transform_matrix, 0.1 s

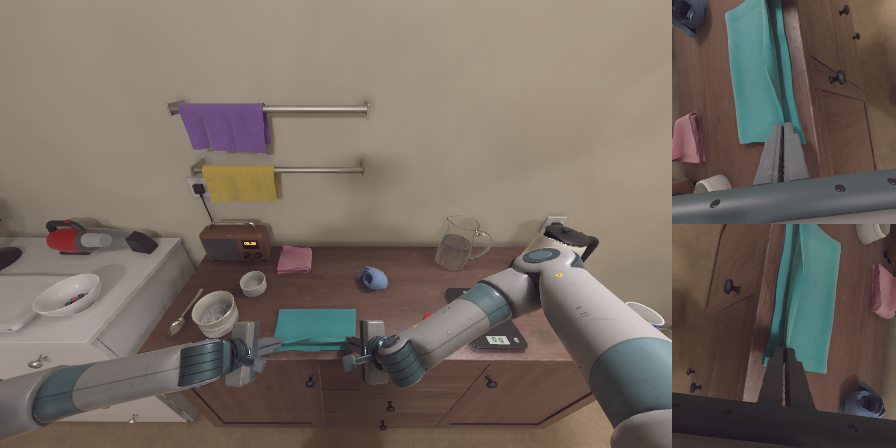R 486 -44 135, 54 31 -78, 82 1 57, 4. L 483 179 133, 54 -31 -78, -83 -1 -56, 3. Base. Head 0 35. Camera 143 1 803, 82 0 -58, 0 -100 0
right matrix: -0.182 0.824 0.536 0.486 0.950 0.006 0.314 -0.044 0.255 0.566 -0.784 0.135; gripper: 0.004
left matrix: -0.165 -0.825 0.540 0.483 -0.952 -0.009 -0.306 0.179 0.258 -0.565 -0.784 0.133; gripper: 0.003
base: 0.000 0.000 0.000
head: 0.000 0.610

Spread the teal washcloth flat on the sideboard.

right matrix: -0.173 0.825 0.538 0.486 0.951 -0.001 0.308 -0.044 0.255 0.565 -0.784 0.140; gripper: 0.026
left matrix: -0.165 -0.826 0.539 0.483 -0.952 -0.010 -0.307 0.180 0.259 -0.564 -0.784 0.138; gripper: 0.026
head: -0.002 0.610
